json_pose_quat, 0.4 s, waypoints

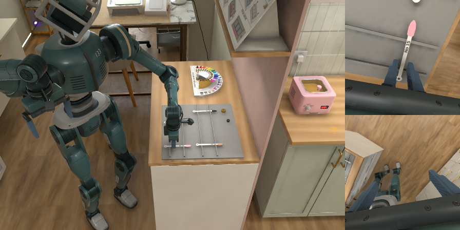R 375 -300 506, 0 0 -100, 0 -100 0, 110. L 419 204 34, 0 1 -100, 70 -71 0, 20. Base. Camera 1137 -554 1191, -51 53 -68, 73 68 -1
{"right": {"position": [0.375, -0.300, 0.506], "rotation": [0.001, -1.000, 0.000, 0.000], "gripper": 0.110}, "left": {"position": [0.419, 0.204, 0.034], "rotation": [0.003, -0.926, -0.378, -0.002], "gripper": 0.020}, "base": [0.000, 0.000, 0.000]}

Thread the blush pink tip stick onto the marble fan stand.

{"left": {"position": [0.419, 0.204, 0.027], "rotation": [0.002, -0.926, -0.378, -0.003]}}
